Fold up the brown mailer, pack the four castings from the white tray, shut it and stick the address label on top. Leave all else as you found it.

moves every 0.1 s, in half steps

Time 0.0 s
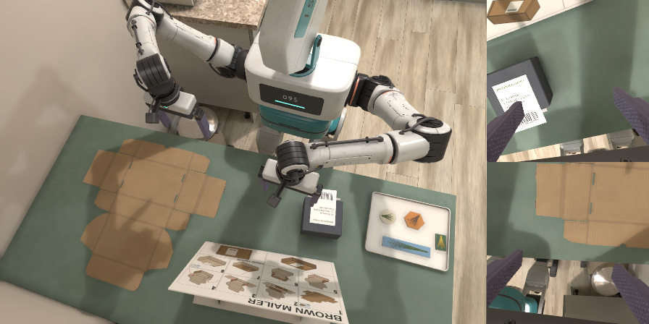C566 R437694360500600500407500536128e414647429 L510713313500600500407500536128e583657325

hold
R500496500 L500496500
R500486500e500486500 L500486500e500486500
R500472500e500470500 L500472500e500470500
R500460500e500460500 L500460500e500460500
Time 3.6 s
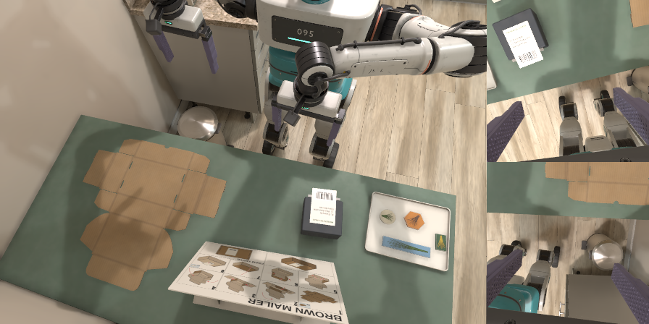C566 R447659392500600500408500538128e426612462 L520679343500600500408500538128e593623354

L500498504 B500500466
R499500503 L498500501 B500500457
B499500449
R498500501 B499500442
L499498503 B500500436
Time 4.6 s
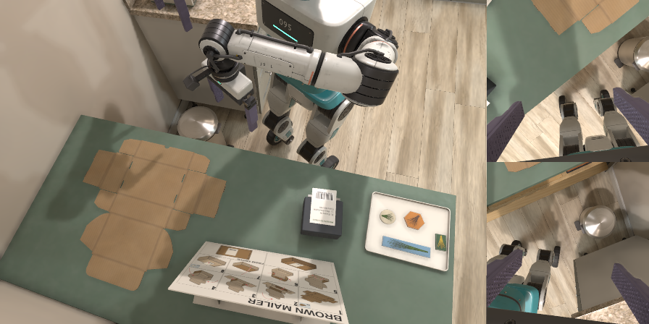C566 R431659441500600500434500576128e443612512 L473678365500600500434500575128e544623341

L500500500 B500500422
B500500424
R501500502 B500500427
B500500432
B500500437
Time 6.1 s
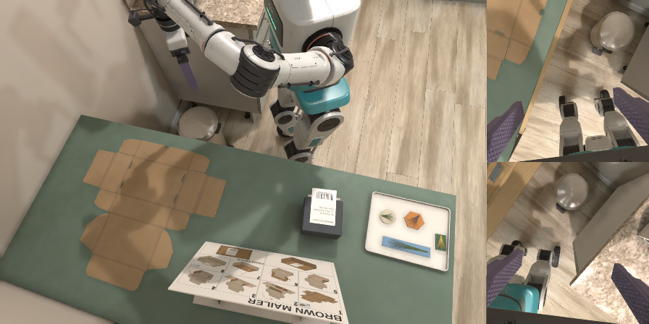C566 R436659490500600500474500597128e477612548 L440678403500600500474500597128e493623350

R496502497 L498502496 B520501547
B524502557
B528502565
R498500496 B530502570
B531502572
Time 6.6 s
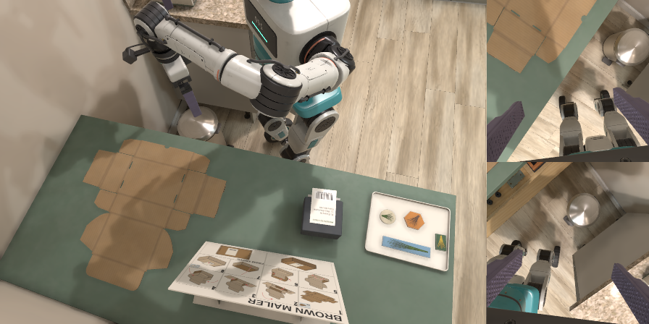C566 R416659460500600500453500588128e444612527 L441678376500600500453500588128e504623337

B531502573
B530502571
B528502565
B524501558
B520501549
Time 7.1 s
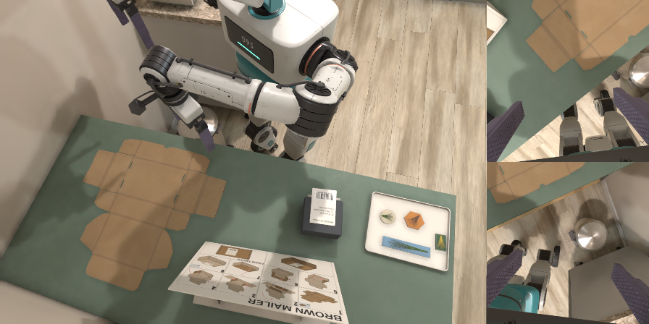C566 R403659421500600500432500573128e413612493 L449679347500600500432500573128e520623326

R502498504 B516501538
B511500525
R499500503 B505500512
R499500507 L497498504
hold
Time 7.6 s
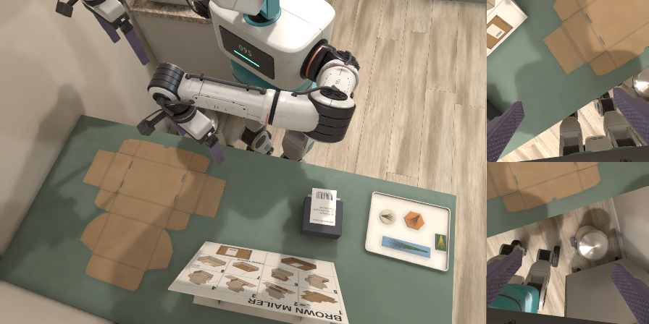C566 R401659409500600500426500567128e405612481 L453678338500600500426500567128e526623323

hold
hold
hold
R499500503
R496500506500502500500
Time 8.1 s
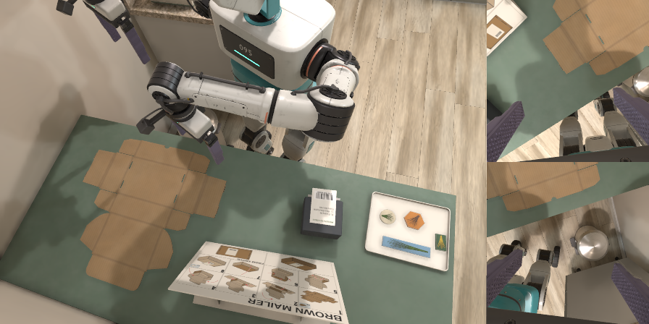C566 R402659410500600500426500567128e405612482 L453678339500600500426500567128e525623324

R490500511499506498500
R483500519497508499500
R477502526497512499500e501510530
R474504534496514497500e505512538
R471508541496516495500e501518544
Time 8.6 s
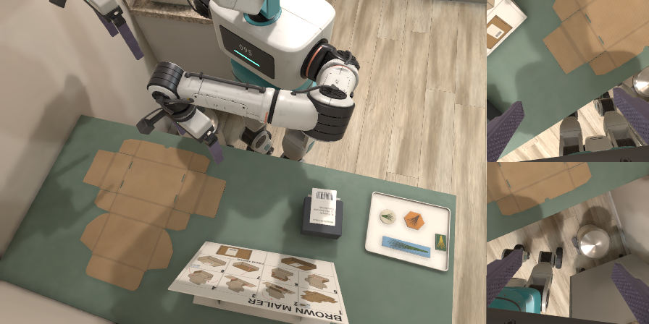C566 R397659416502600497433503574128e405615489 L453678339500600500426500567128e525623324

R466512545495518494500e499526549
R466516550494520492500e500532551
R469522555493520490500e500538555
R471530556492520488500e498546556
R477538553493520486500e495554554
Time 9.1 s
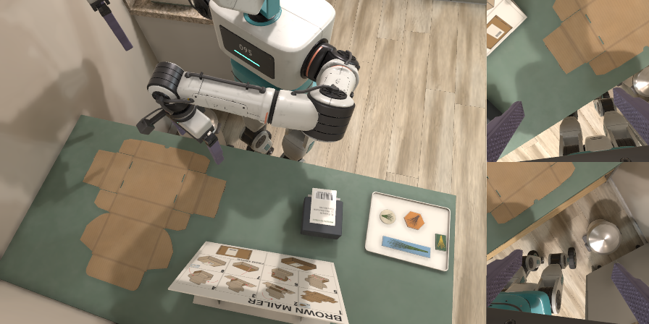C566 R389664428508599490447513584128e405625504 L453678339500600500426500567128e525623324

R481546549492518484500e493564550
R489556541492514479500e492570544
R497564530491512478500e489576537
R505568520493508477500e484582527
R516572506492502475500e480586514
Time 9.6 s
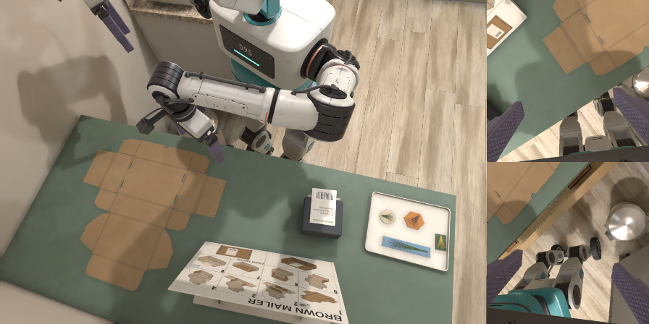C566 R386681440527594478464531588128e401646515 L453678339500600500426500567128e525622323

R524574491494496474500e476590501
R533574477495490476500
R541572465492482479500
R543566451490474483500e467594458
R539562437486466489500e462586440
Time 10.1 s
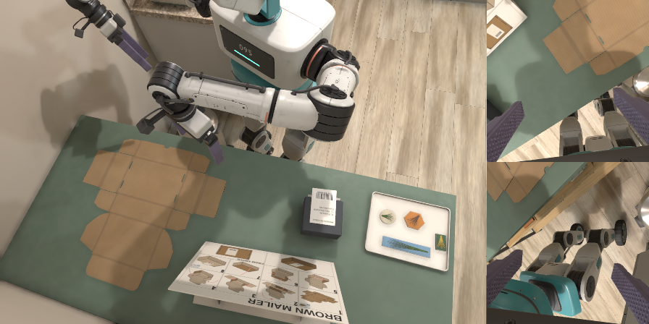C566 R395701432550583476462546580128e394672510 L453678339500600500426500567128e525622323

R529558422479454497500e462560430
R518560414471446505500e465550423
R508558410465440515500e469542417
R498556412463438520500e474524424
R491552418465440524500e479512428
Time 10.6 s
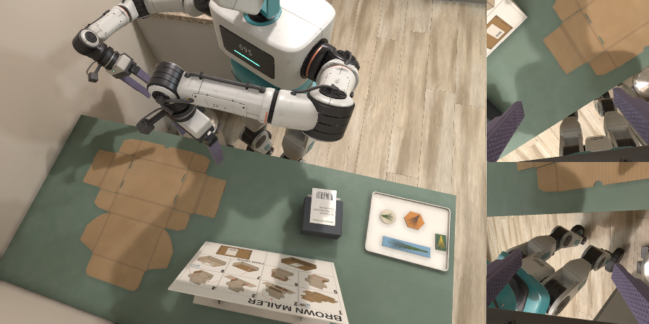C566 R400717409555582483426557535128e384685488 L453678339500600500426500567128e525623324

R488548424468440526500e483504433
R487546431471442527500e488502437
R484542434473442526500e490498438
R481540438475442527500e492492442
R481536442478444528500e494486445
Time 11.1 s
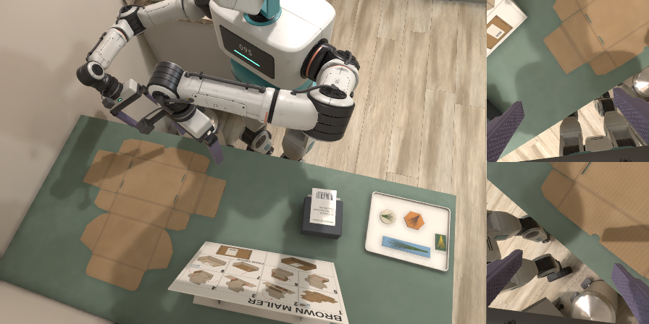C566 R396729389542590489412538472128e380685469 L453678339500600500426500567128e525623324

R481530447483444528500e496486446
R478526450485446529500e498484445
R478522455489448528500e501484455
R478518459491450527500e502480457
R477514462492454526500e502480459
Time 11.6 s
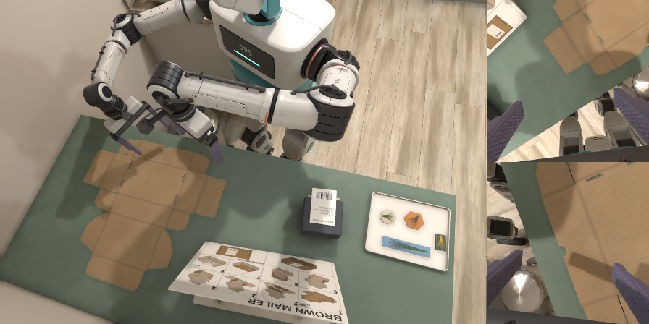C566 R390736376522597494433511427128e380680454 L453678339500600500426500567128e525622324

R477510467495458522500e503480465
R477506471497464521500e503480470
R479502475498468519500e504484471
R483502479499472516500e504486476
R485502483500476513500e504488480
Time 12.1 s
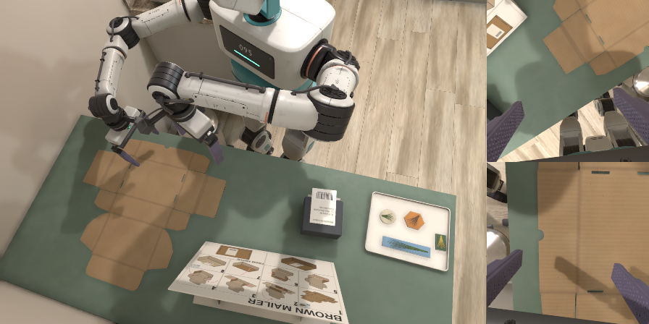C566 R385738368505600497461499408128e381675445 L453678339500600500426500567128e525623324

R487500486499482512500e503490483
R491500491499488507500
R496498495500494504500
hold
hold
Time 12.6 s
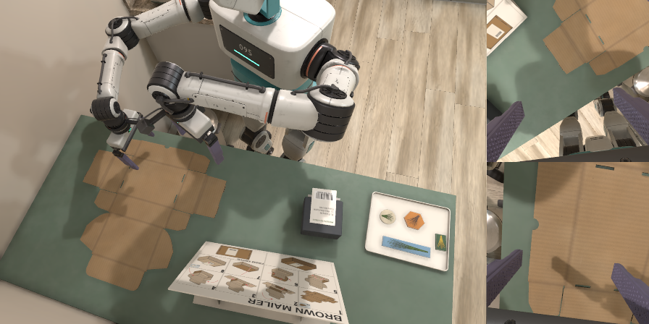C566 R383738366499600497471497404128e382674443 L453678339500600500426500567128e525622324

R500500500500500500500
hold
L497502499
L479518493498508505500
L457540485495518509500
L441556479494524512500
L429564477494528516500
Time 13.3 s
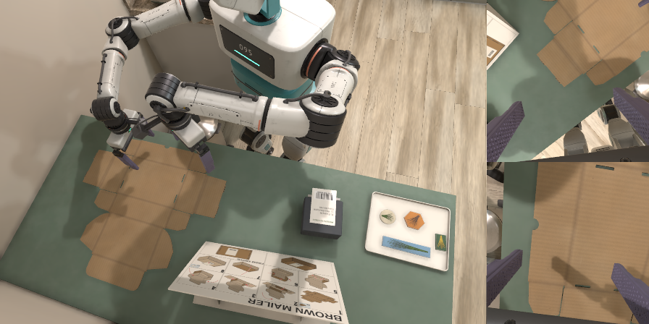C566 R383738366499600497471497404128e382674443 L444686336494600498434498575128e521627322

L423566475493530519500
L425566474492530520500e473536491
L423568475491530518500e472538493
L423566475493530517500e471542494
L423568475493530519500
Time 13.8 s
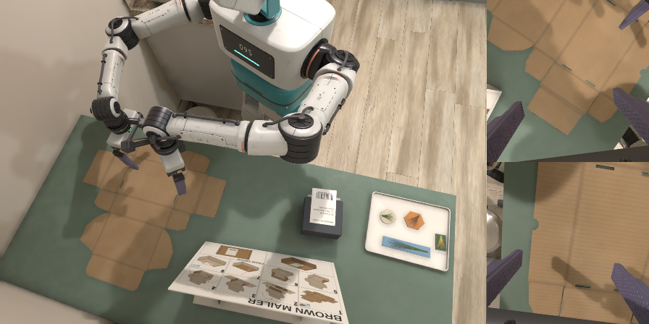C566 R383738366499600497471497404128e382674443 L424705329478597496459495591128e513638319

L423566475492530520500
L423566475492530520500
L423566475492530520500
L424566476493530519500
L425564478493528519500
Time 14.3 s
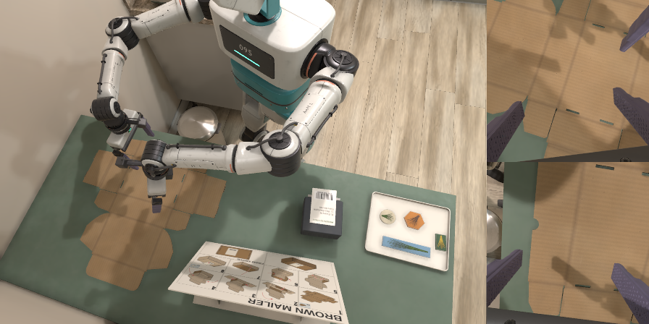C566 R383738366499600497471497404128e382674443 L403723322461592499488496599128e504655319

L435554480493524517500e468550513
L450542484493520512500
L471522490495510509500
hold
hold
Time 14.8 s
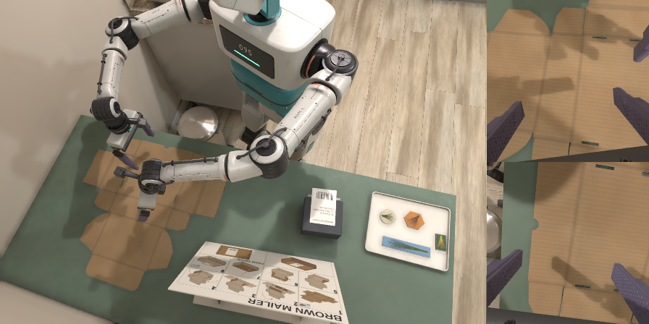C566 R383738366499600497471497404128e382674443 L392733319453588501503500600128e498664322

L500500500500500500500
hold
hold
R501518502 L499520498
R500534504 L499542498
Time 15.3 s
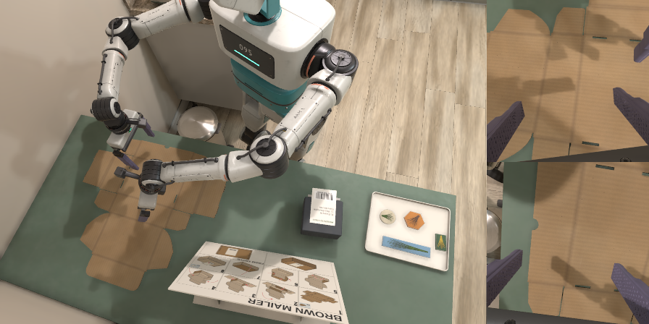C566 R383739366499600497471497404128e382675443 L392735319453588501503500600128e498665322

R501542506 L497554499
R503542505 L497554499
R501540506 L498554501
R501540506 L500552500e496524506
R502536504 L500548500e496522506
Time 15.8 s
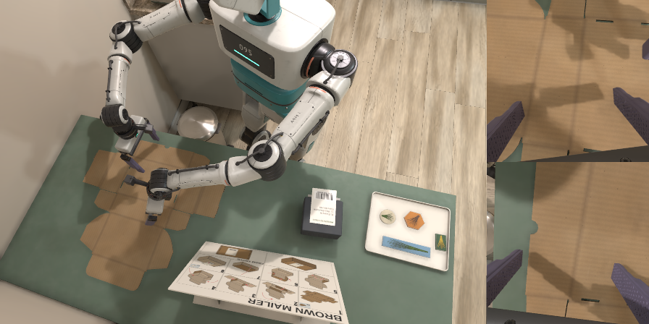C566 R383750368499600497471497404128e382680445 L391750319453588501503500600128e496673324

R501532502 L499542498e499522507
R500528500 L499536498e499520507
R500526500 L500532500e499516507
R500518500 L503534501
hold
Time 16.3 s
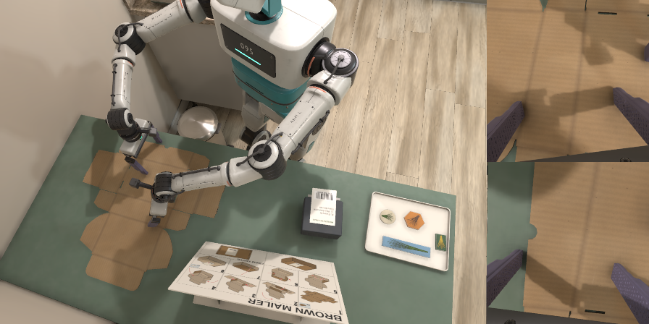C566 R383756368499600497471497404128e383682444 L391754319451587501503500600128e496677325

hold
hold
R497510493
R494506487 L503532501
R493504481 L503532505
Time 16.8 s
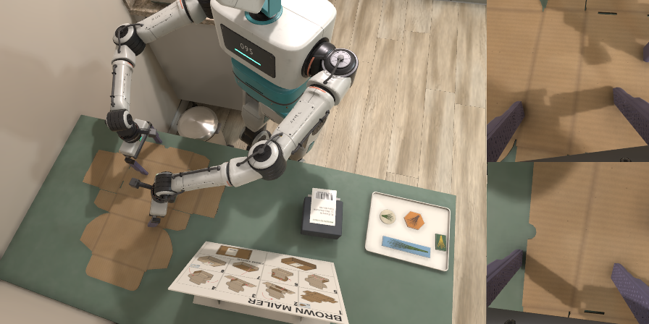C566 R383756367499600498471498404128e383682443 L391754319451587501503500600128e496677324

R492504479 L504532509
R494502483
R493498486 L505532511
R495492485
R495482485
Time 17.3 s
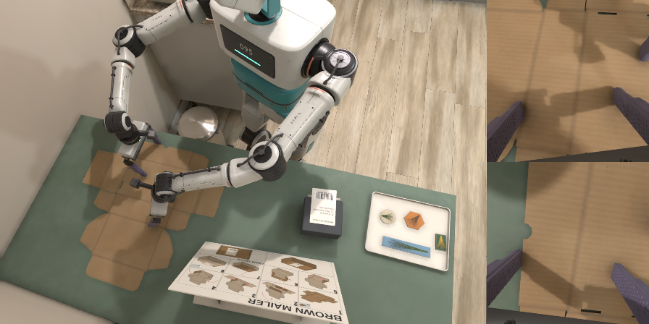C566 R382755366499600499472499404128e383682442 L391754319451587501502500600128e496676324

R494466478
R492456470
R491452462
R491452453e507474472
R489458445491502500500e508472470 L503532512
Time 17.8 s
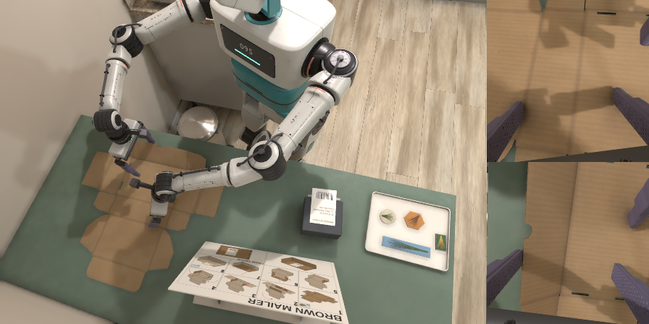C566 R380744361499600500472500404128e384677437 L391754318451587500501500600127e496676324

R487466442489502501500 L503532510
R485476436484502503500
R484484434478502504500 L503532507
R483496433476502505500 L503532505
R482512435476502505500
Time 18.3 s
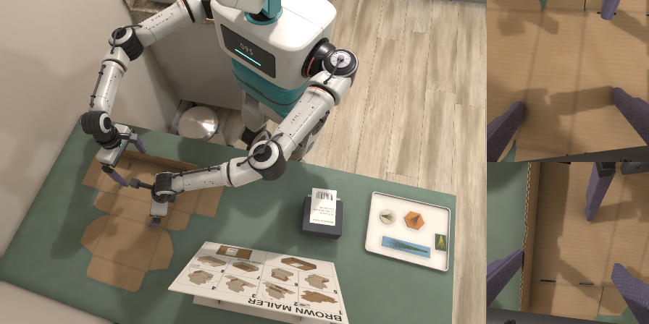C566 R377735347496599489472488405128e387673429 L391754318451587501501500600127e496677324

R483528437476502505500
R485544445478502506500
R490556460480502505500
R494560478482502504500
R491530486
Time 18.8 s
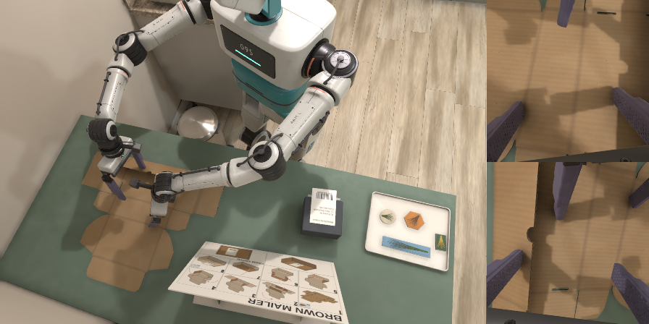C566 R375742337493597475473474407128e388678428 L391754318451587501501500600127e496677324

hold
hold
hold
hold
R496518500
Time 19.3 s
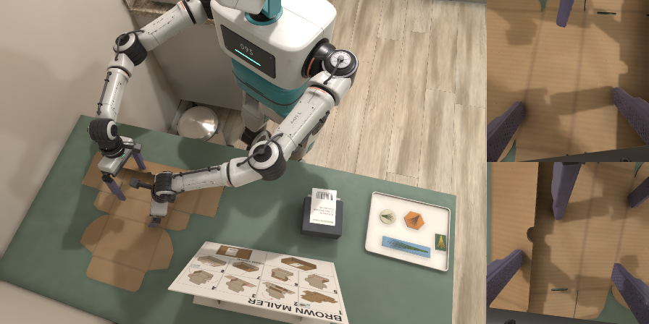C566 R374742337492596474472472408128e388678429 L391754318451587501501500600127e496677324

R500512518504500498500
R506508539513500496500
R508512545516500497500
R507518539513500496500
R504516522
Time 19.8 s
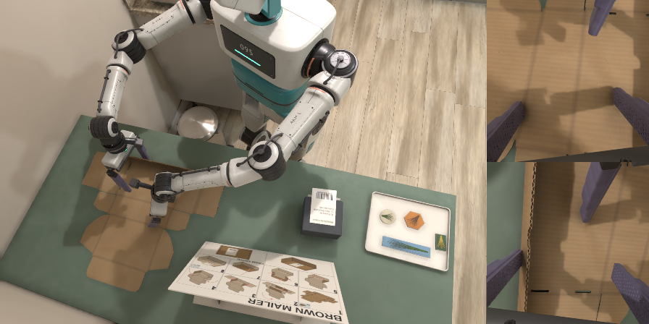C566 R377744347496599485472484405128e387678431 L391754318452587501501500600127e496677324

R500508504502500499500
hold
hold
R500508513504500498460
R504514531507500497460
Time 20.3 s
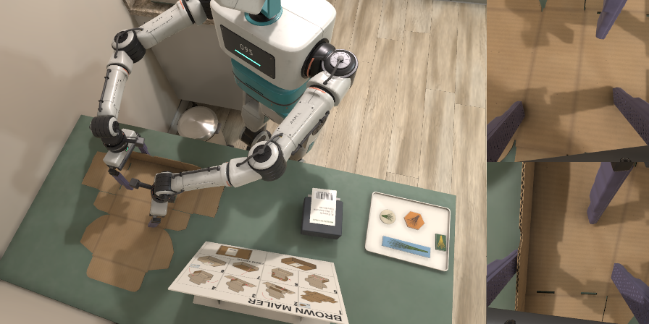C566 R377745349496599486472486405128e386678432 L391754318452588501501500600127e496677324

R504518540508500498460e489498523
R503518539508500498460
R502518537509500496460
R505518538511500495460
R505516538510500497460
